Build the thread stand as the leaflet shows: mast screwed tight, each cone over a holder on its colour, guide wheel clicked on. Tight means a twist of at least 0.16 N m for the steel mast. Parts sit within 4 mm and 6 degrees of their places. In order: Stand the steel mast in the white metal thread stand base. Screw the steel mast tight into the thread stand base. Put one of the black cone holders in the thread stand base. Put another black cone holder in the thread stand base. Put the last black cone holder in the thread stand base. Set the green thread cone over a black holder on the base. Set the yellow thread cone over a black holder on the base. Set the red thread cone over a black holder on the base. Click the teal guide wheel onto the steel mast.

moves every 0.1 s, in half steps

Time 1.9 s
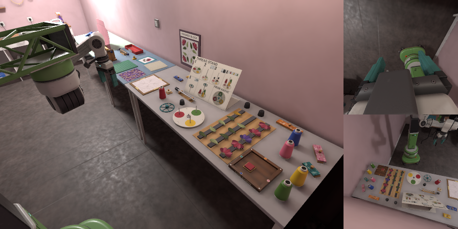C537 R403623494500600500581500442094e330600478

hold
R500494500
R500482500e500484500
R500466500e500466500
R501454498e500454500
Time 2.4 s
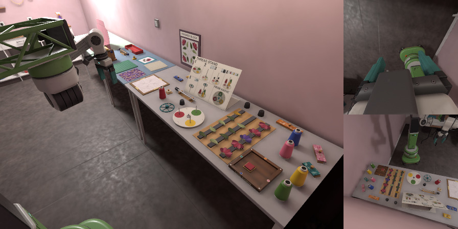C537 R403618494500600500581500442094e330596478

R501446498e502448501
R500446500e502450501
R500450500e500452500
R500454500e500454500
R500456500e500456500
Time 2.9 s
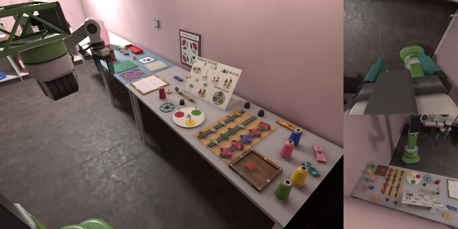C537 R403605494500600500581500442094e330583479

R500462500e498460499
R500470500e499468497
Re501482498
hold
hold
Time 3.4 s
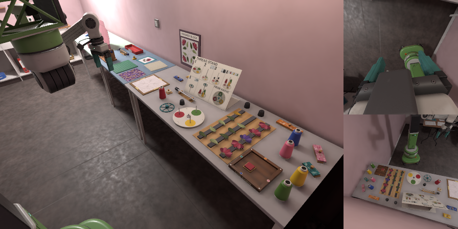C537 R403600494500600500581500442094e330577478

hold
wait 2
B501500500
B503499498
R500498500 B507497496
B511494494
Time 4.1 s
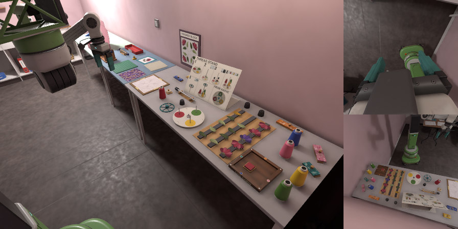C537 R405600494500600500581500441094e332577479

B515492492
B519491490
B523490488
B526488486
B528487485
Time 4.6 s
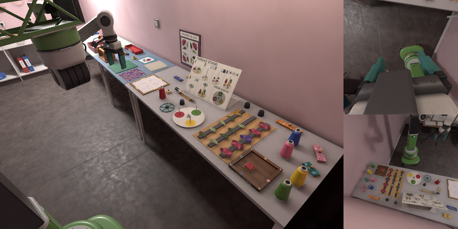C537 R419600497500600500579500439094e348577485

B531485483
B534484482
B536483481
B538482479
B539481478
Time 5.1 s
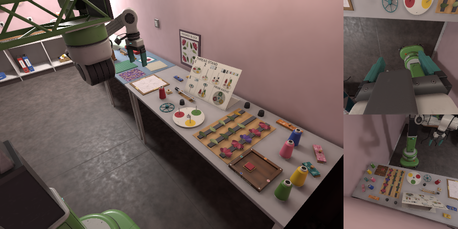C537 R448600501500600500575500433094e377577495

B540481478
B541481479
B541480478
B541480478
B540481478
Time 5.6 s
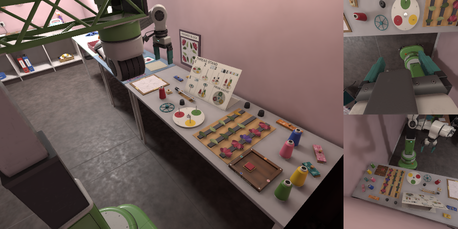C537 R486600503500600500568500427094e412577503

B539481479
B538482480
B536483480
B534484481
B532485483
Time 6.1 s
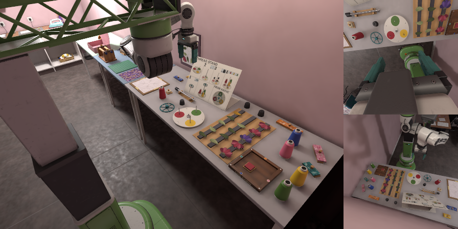C537 R515600502500600500563500422094e444577508

B529486485
B526488486
B522489488
B519491490
B516493491
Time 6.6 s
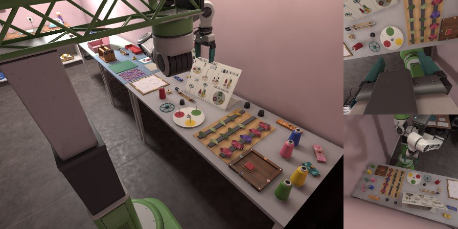C537 R539600500500600500558500419094e465577509

B512495493
B507496496
B503498498
hold
hold
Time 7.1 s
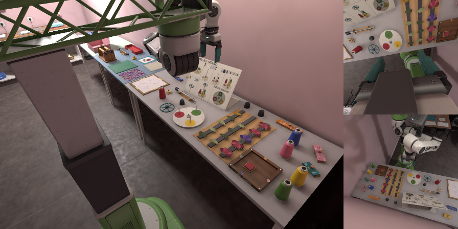C537 R545600499500600500557500418094e471577510

hold
hold
E512509
E538529
E570553
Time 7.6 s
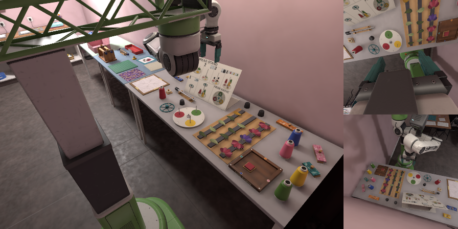C537 R545600499500600500557500418094e471577510

E593570
E597573
E580560
E549537
hold
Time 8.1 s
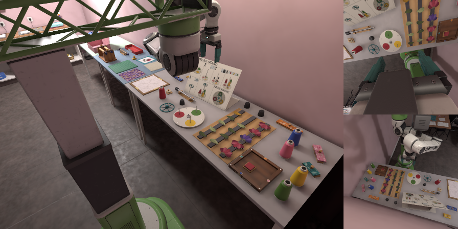C537 R545600499500600500557500418094e471577510

hold
hold
hold
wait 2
R490520521502510504460
R478542544501522508460e471504488
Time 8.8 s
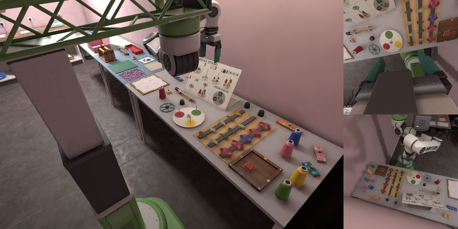C537 R544601501499600501555501416094e471577509

R469560563501530511460e463498484
R464568572505534512500e466494484
R466574576505536512460e465488486
R465574578505536512460e471484488
R463572579508536512462e475488489
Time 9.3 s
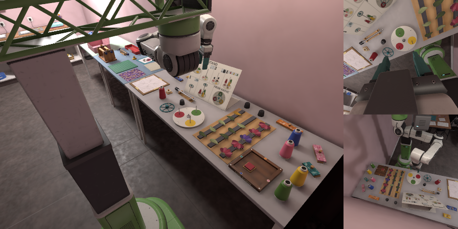C537 R536619520489599505527508404061e462575505

R465572578509536511500e482502490
R465570578509538511500e488504492
R466572579509538511500
R466572579512536510500
R467572578513536509500
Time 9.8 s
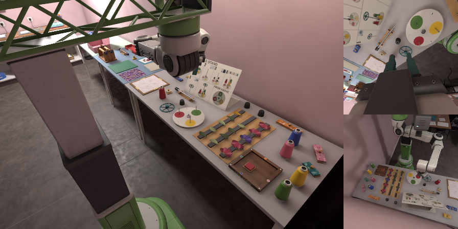C537 R526639540482597517493516402032e459577503

R469572579512538508500
R471572580512538508500
R471572580513536506500
R471572580515536505500
R471572580515536505500
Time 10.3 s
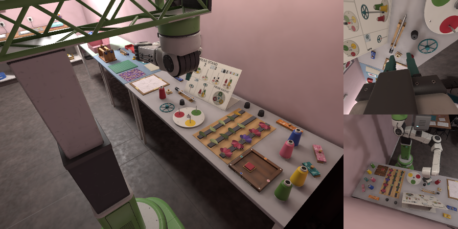C537 R518658562484593533460525412032e457584501

R472572579516538503500
R475574578514538502500
R474576576516536500500
R477578573516536500500
R481578565514536499500
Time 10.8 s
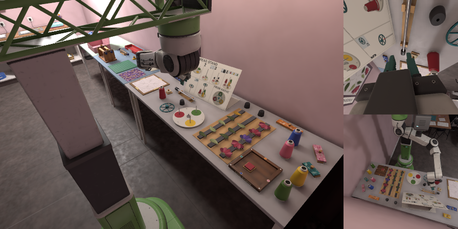C537 R510678582495587548433533433032e459595499

R488570551513530498500
R494560532510520498500
R500544513
R505526504
R503512500501500498500
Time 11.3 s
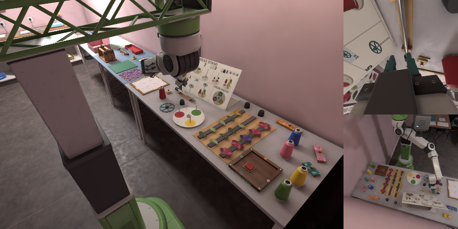C537 R508692589503584554424537447032e464604498

hold
hold
R503498500
hold
hold
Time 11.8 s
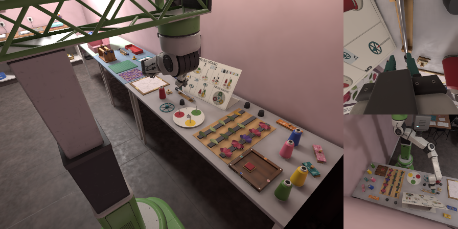C537 R508693589503584554424537447032e464604498

R501524498
R504546498
R504556498
R500546500
R498532499
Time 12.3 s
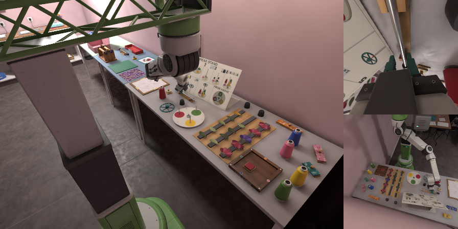C537 R508703589503584554424537447032e469610497

R500518500
R500508500
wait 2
R500500500500500500468
R500502500
hold
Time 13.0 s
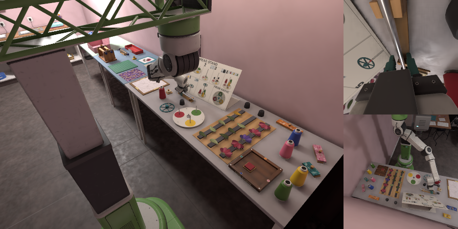C537 R508705589503584554424537447032e471612497

hold
hold
hold
hold
hold
hold
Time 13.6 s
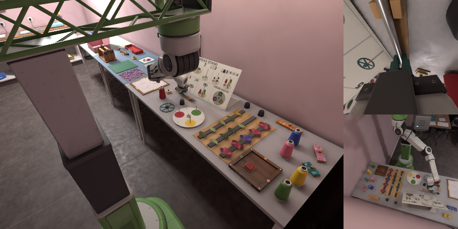C537 R509705589504584554424537447011e471612497

R500474500e486482504
R500450497497500497500e471466506
R503438490485502493500
R512444476474504488500
R523450461468506485500
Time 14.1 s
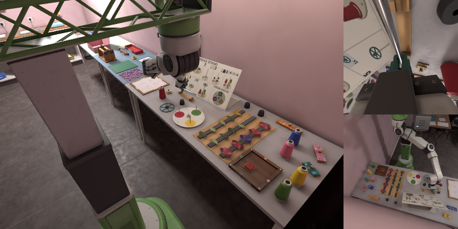C537 R510693586509590543425535443011e465605498

R531458445466506484500
R536468436465506483500
R538472435465506483500
R537476432465506483500
R536478431465506483500e495502496
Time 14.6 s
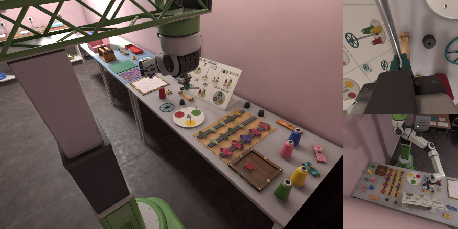C537 R519686569525596513427527438011e461604496

R533478428465506483500e497504495
R529476427465506483500e495508493
R526476424465504483500e494512489
R518476423465504483500e492514488
R510474424465506483500e489514485
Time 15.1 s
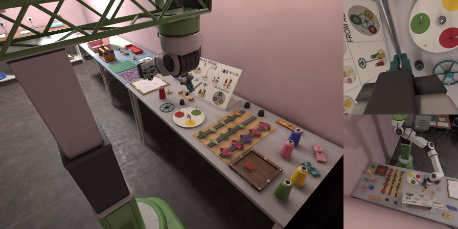C537 R525680550539590482427518434011e459606494

R504474425465506483500e489518482
R499474425465506483500e487520478
R493474425466506481500e486520477
R486474427466506481500e484520476
R480474428465506483500e484520473
